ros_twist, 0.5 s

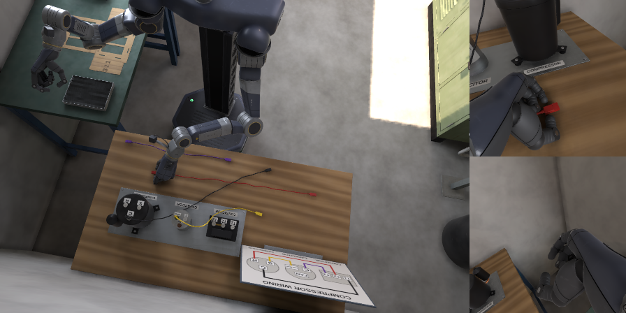R 499 -362 346, 51 57 -64, 74 -67 0, 13, tips 17 27 107, 18 67 108, 6 44 74, -10 40 66, -21 39 59. L 573 -15 -3, 12 -46 -88, -97 -24 0, 12, tips 18 -27 106, 18 -67 108, 6 -43 74, -10 -40 66, -21 -39 59. Base. Camera 823 381 1360, -31 -8 -95, -37 93 5

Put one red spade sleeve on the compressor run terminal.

right_twist: {linear: {x: 0.000, y: 0.000, z: 0.000}, angular: {x: 0.00, y: 0.00, z: 0.00}}
right_gripper: {position: 0.013}
right_thumb: {thumb_x: 0.000, thumb_y: 0.000, thumb_z: 0.000}
right_index: {index_x: 0.000, index_y: 0.000, index_z: 0.000}
right_middle: {middle_x: 0.000, middle_y: 0.000, middle_z: 0.000}
right_ring: {ring_x: 0.000, ring_y: 0.000, ring_z: 0.000}
right_little: {little_x: 0.000, little_y: 0.000, little_z: 0.000}
left_twist: {linear: {x: 0.000, y: 0.000, z: 0.000}, angular: {x: 0.00, y: 0.00, z: 0.00}}
left_gripper: {position: 0.005}
left_thumb: {thumb_x: 0.000, thumb_y: -0.009, thumb_z: -0.001}
left_index: {index_x: 0.002, index_y: 0.013, index_z: 0.000}
left_middle: {middle_x: 0.000, middle_y: 0.000, middle_z: 0.000}
left_ring: {ring_x: 0.000, ring_y: 0.000, ring_z: 0.000}
left_little: {little_x: 0.000, little_y: 0.000, little_z: 0.000}
cmd_vel: {linear: {x: 0.000, y: 0.000}, angular: {z: 0.000}}
